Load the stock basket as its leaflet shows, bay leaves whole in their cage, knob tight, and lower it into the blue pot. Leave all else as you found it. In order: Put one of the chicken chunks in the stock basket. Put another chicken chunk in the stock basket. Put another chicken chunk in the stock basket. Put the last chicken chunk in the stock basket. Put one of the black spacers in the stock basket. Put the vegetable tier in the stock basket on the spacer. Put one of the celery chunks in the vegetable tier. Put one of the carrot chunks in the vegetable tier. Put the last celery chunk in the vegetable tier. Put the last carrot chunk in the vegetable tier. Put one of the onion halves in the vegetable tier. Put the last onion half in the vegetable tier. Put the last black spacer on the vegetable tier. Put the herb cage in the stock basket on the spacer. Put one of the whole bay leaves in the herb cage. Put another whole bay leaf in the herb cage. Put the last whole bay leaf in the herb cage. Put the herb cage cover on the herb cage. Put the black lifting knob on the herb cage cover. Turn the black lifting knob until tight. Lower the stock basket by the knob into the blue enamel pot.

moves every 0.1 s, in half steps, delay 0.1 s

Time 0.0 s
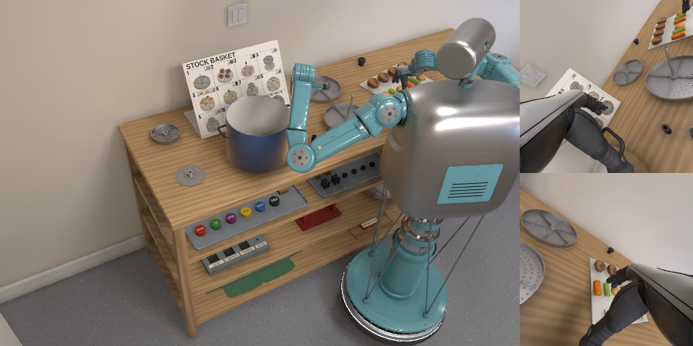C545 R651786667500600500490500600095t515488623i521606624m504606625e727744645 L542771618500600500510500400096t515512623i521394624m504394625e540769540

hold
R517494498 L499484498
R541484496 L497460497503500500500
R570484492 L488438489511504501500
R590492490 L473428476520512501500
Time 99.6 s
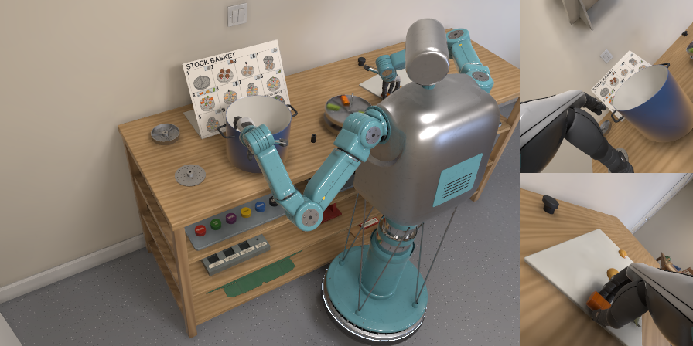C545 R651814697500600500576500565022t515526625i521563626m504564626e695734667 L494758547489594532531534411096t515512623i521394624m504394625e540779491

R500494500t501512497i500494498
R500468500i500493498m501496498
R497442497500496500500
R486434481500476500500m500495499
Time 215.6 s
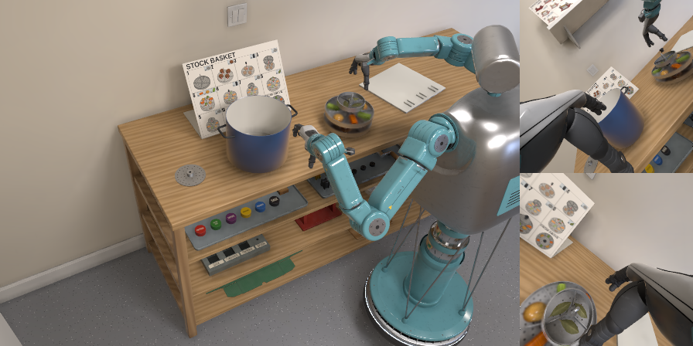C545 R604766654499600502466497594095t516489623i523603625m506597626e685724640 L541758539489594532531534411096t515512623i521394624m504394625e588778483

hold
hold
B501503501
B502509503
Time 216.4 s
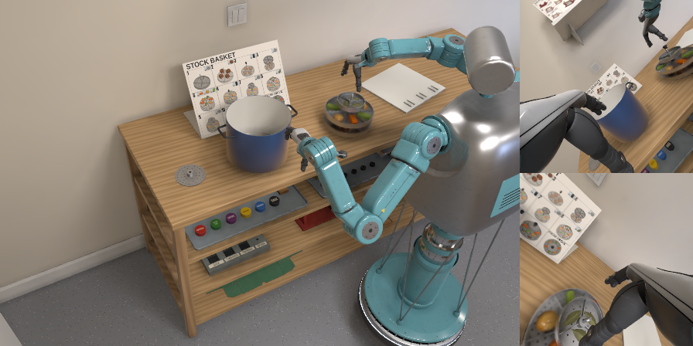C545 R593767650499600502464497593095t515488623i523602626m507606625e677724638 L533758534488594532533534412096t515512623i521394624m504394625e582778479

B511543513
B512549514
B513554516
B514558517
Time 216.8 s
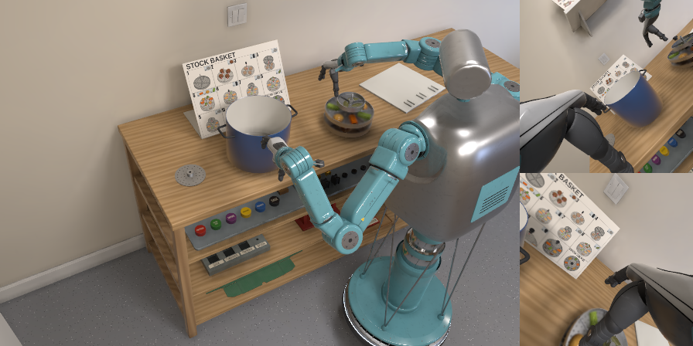C545 R569767640499600502460498592095t515488623i523602626m507606625e655724632 L514757522487594532536534413096t515512623i521394624m504394625e566778470

B515561518
R499500498 B515564519
B515566520
B516567520
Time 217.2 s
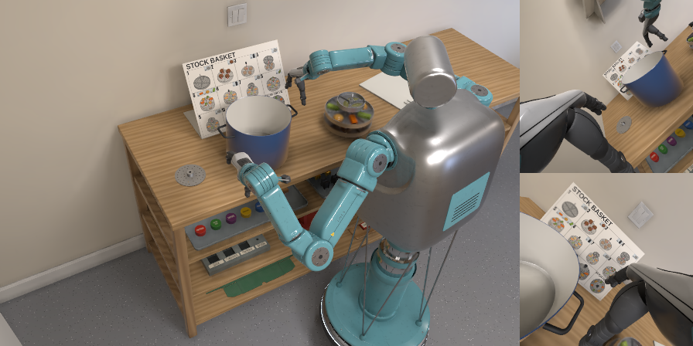C545 R536767625499600502455498589095t515488623i523602626m507606625e623724622 L487758504485594531541534416096t515512623i521394624m504394625e543778455

B516568520
B516567520
B516566520
B515564519
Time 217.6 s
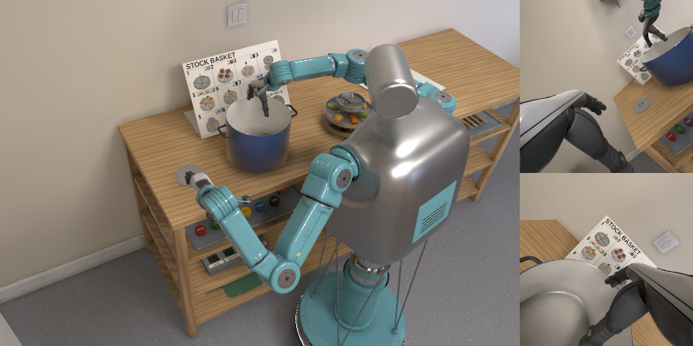C545 R501767606499600502449498586095t515488623i523602626m507606625e588724609 L460758482483594530546534418096t515512623i521394624m504394625e519778437

B514562518
B514558517
B513553516
B512548515
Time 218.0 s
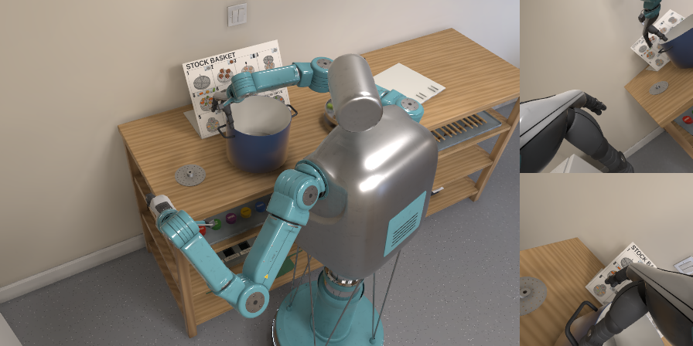C545 R471767587499600502445497583095t515488623i523602626m507606625e557724595 L437758462482594529551534421096t515512623i521394624m504394625e497778419

B511543513
B509537511
B507531509
B506524507
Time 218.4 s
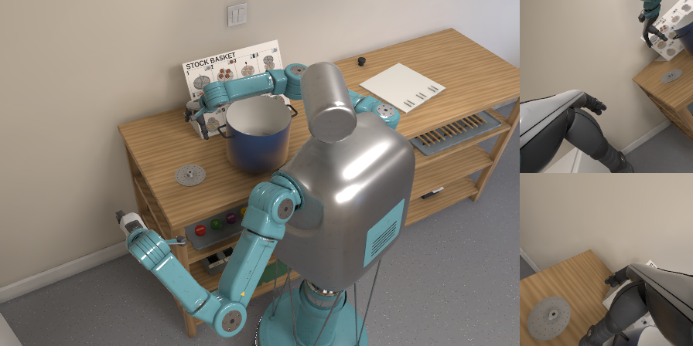C545 R451767574499600502442498581095t515488623i523602626m507606625e535724584 L422758447481594528554534423096t515512623i521394624m504394625e483778406

B504517505
B502509503
hold
hold
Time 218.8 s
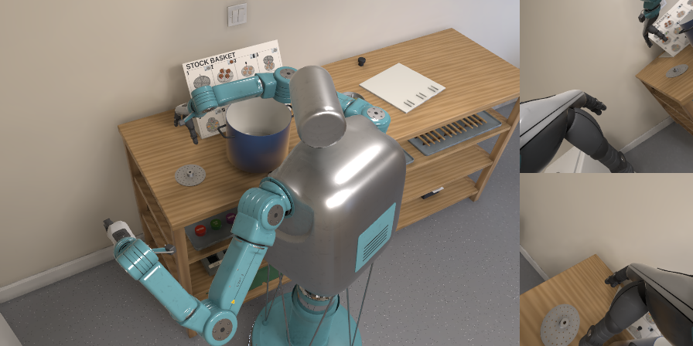C545 R444767568499600502441497580095t515488623i523602626m507606625e526724579 L417758441480594528555534424096t515512623i521394624m504394625e478778400

hold
hold
hold
hold
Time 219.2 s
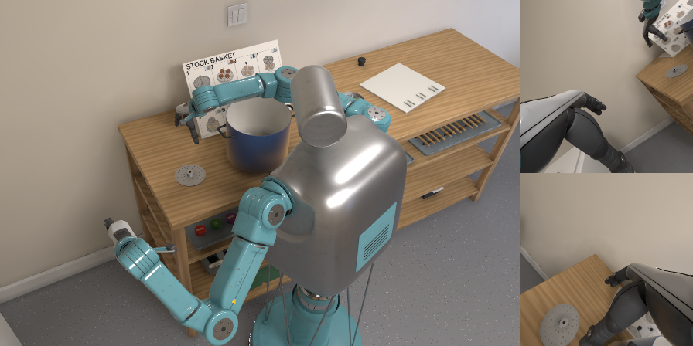C545 R444767569499600502441497580095t515488623i523602626m507606625e527724579 L417758442480594528555534424096t515512623i521394624m504394625e478778400

hold
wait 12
R500524500500502500500t500509502i500498500m500494501
R498550501500504500500t500514502i500492500m500489501
R497574503499506498500t500515501i501492499m500487500
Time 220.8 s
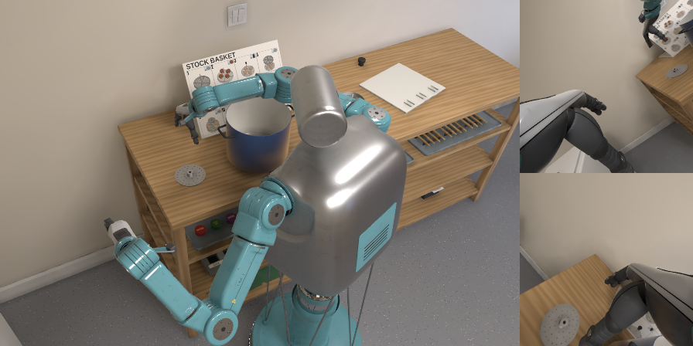C545 R445768569499600502441498581095t515490624i523600626m507605625e526725579 L417758442480594528555534424096t515512623i521394624m504394625e478778400

R497590503499508498500t500510500m500489500
R498600501497508500500t500509499i500493499m500488500
R497602500497508500500t500510500i500489500m500488500e495550486
R497596503500508500500t500501500i500498500m500496500e494550481
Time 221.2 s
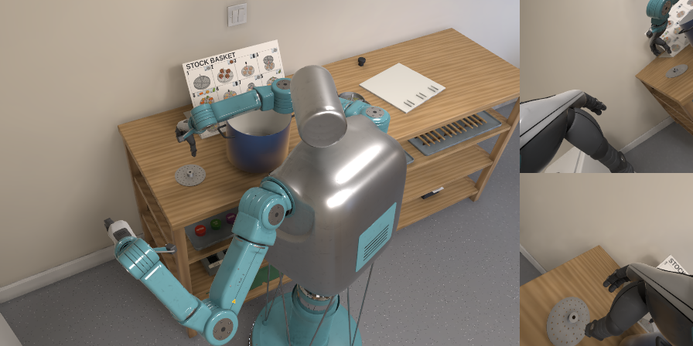C545 R444787569500600501445499584068t515506625i524590625m507589626e525736577 L417758442480594528555534424096t515512623i521394624m504394625e478778400

R497586503500508500500t500504500i500498500m500499500e497558479
R498570501t500501500i500498500m500498500
R500550500500502500500t500503500i500495500m500495500
R500528500500502500500t500504500i500495500m500495500
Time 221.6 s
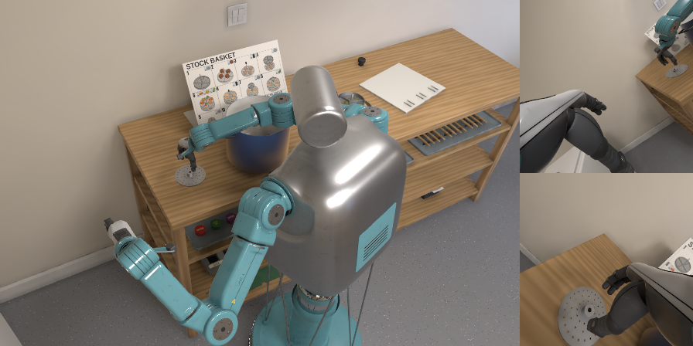C545 R443805570500600500450500586057t515511625i524584625m507583625e525747573 L417758442480594528555534424096t515512623i521394624m504394625e478778400

Rt500501500i500499500m500499500
R500500500t500504500i500498500m500498500
Rt500499500i500499500m500499500
R501500502t500504499i500497500m500497499
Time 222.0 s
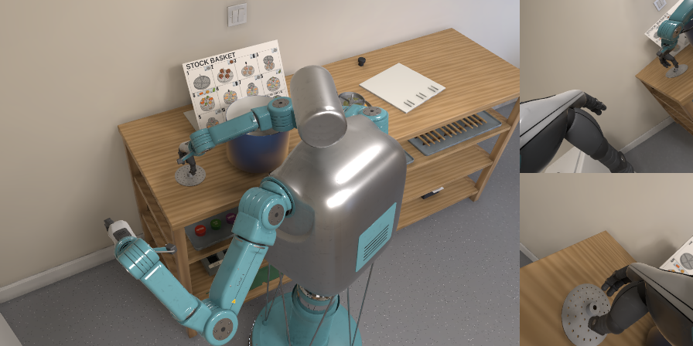C545 R444809569500600500450500587049t515515625i524580625m507579626e524749572 L417758442480594528555534424096t515512623i521394624m504394625e478778400

R501512502t500504500i500496500m500495500
R501524502t500505500i500495500m500495500
R500528500t500504500i500495500m500495500
R500526500t500504500i500495500m500495500
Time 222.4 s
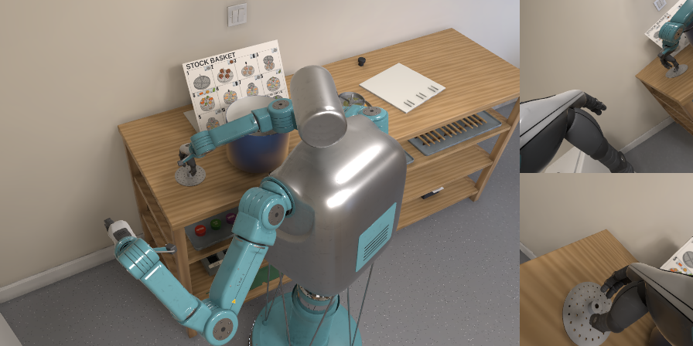C545 R444812570500600500450500587040t515519624i524575625m507574625e525750572 L417758442480594528555534424096t515512623i521394624m504394625e478778400

R500520500t500504500i500495500m500495500e505522493
R500514500t500504500i500495500m500495500e506522495
Rt500504500i500495500m500495500
R500502500t500504500i500495500m500495500
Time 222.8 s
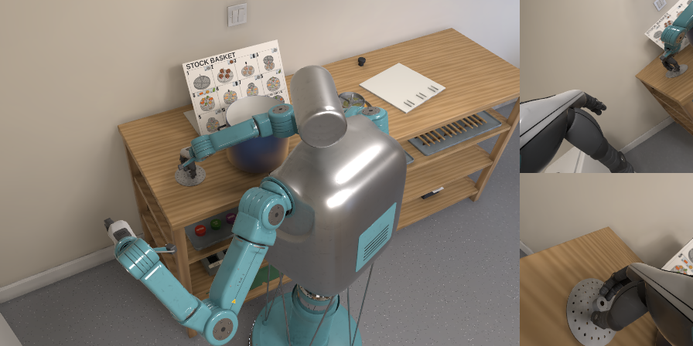C545 R444816570500600500450500587029t516523624i524569625m507567625e525754570 L417758442480594528555534424096t515512623i521394624m504394625e478778400

Rt500504500i500495500m500495500
Rt499505500i500495500m500495500
Rt499505500i500495500m500495500
Rt500505500i500495500m500495500
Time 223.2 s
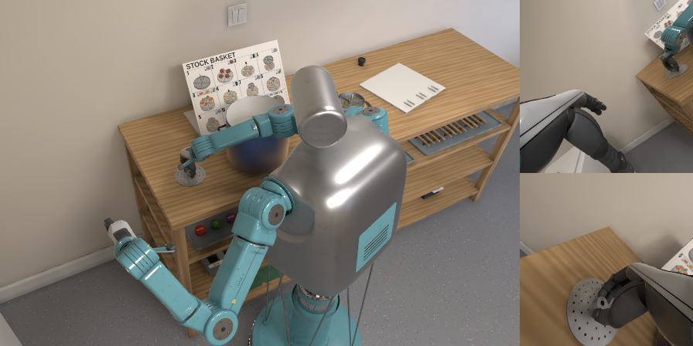C545 R444816570500600500450500587019t515528625i524563626m507561625e525754570 L417758442480594528555534424096t515512623i521394624m504394625e478778400

Rt500502499i500498499m500499499
Rt501510497i499496498m500496497
Rt502517494i498493497m499493496
Rt502520493i498491497m499491496
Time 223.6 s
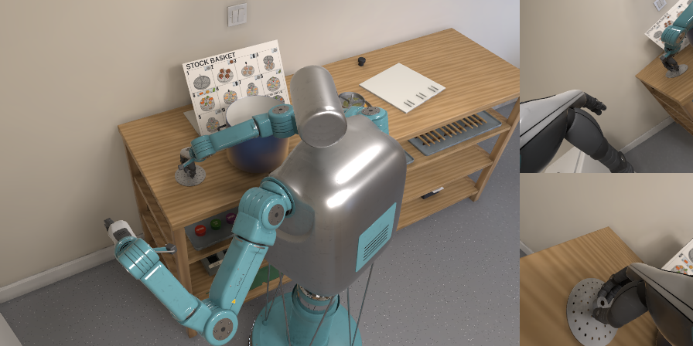C545 R444816570500600500450500587016t515530624i524561625m507560625e525754570 L417758442480594528555534424096t515512623i521394624m504394625e478778400

Rt501516495i499492498m499492497
Rt501512497i499493498m500494498
hold
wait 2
R503474495501498502500
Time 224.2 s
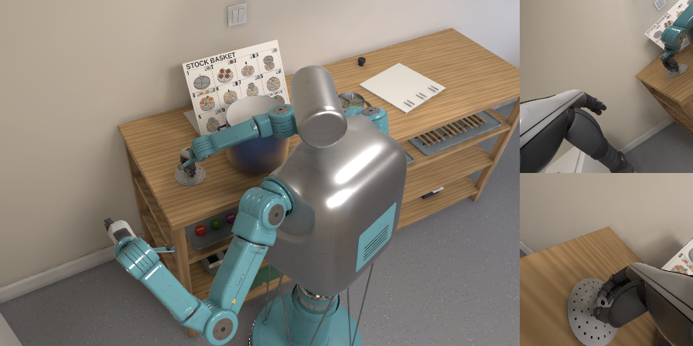C545 R444816570500600500450500587015t516531624i524561625m506560625e525754570 L417758442480594528555534424096t515512623i521394624m504394625e478778400

R507446486500494500500
R512424471500490500500
R517414456500484500500t500514496m500493497
R523410445500480500500t500513496e505456527
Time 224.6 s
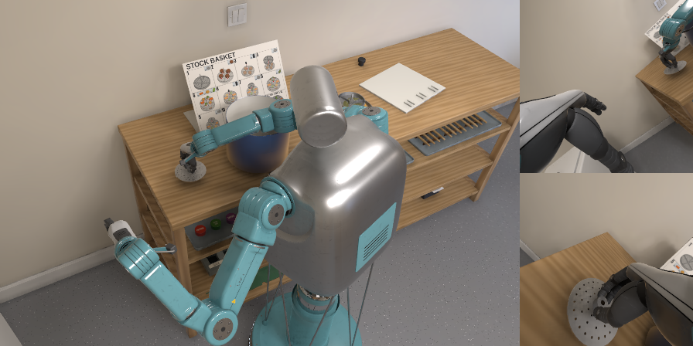C545 R445806567500600500447500585015t516531624i524561625m506560625e526751574 L417758442480594528555534424096t515512623i521394624m504394625e478778400

R528408441499476498500t501515495i498492497e504452523
R536406450499474498500t501517494i498491497m499491496e509440529
R543402467499472498500t501518494e519430539
R552402492499472498500e529436549
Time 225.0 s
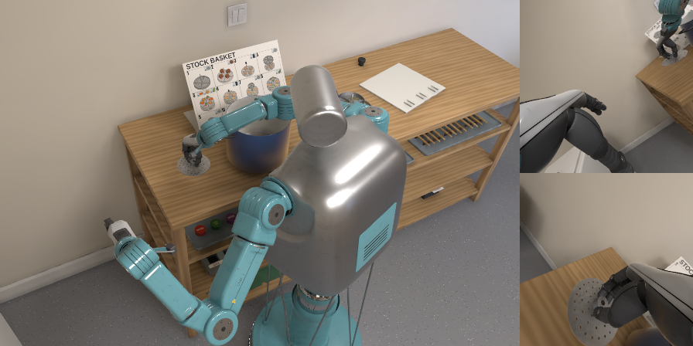C545 R451786555499600500433499574014t515531624i524561625m506560625e528740580 L417758442480594528555534424096t515512623i521394624m504394625e478778400

R557406511500472497500m500491496e543448555
R558416526499474498500e552458556
R555426532499478498500
R546448531499482498500
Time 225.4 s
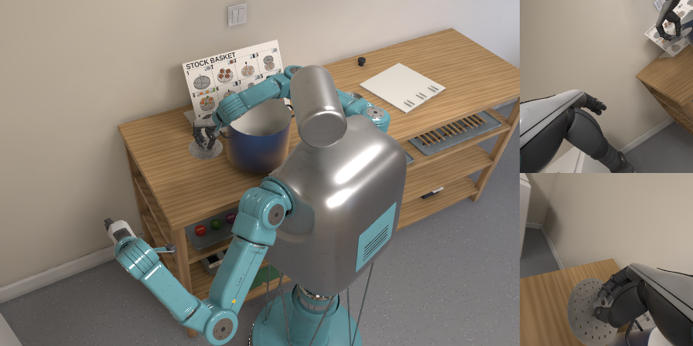C545 R463767556499600500419499559014t515531624i524561625m506560625e536729592 L417758442480594528555534424096t515512623i521394624m504394625e478778400

R534470523500486497500
R518488514502492499500
hold
R500500500
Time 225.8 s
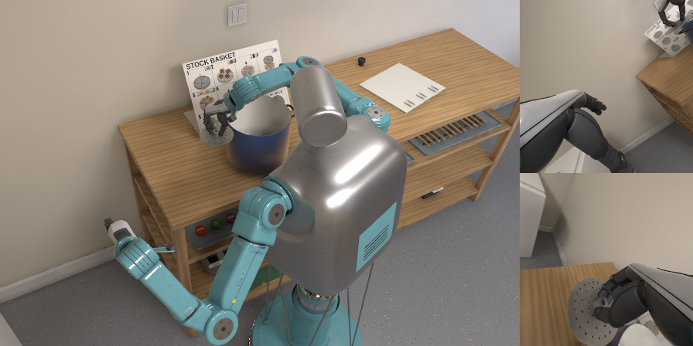C545 R470759561500600501414499551014t515531624i524561625m506560625e544726598 L417758442480594528555534424096t515512623i521394624m504394625e478778400

R500500500499500498500
hold
hold
hold
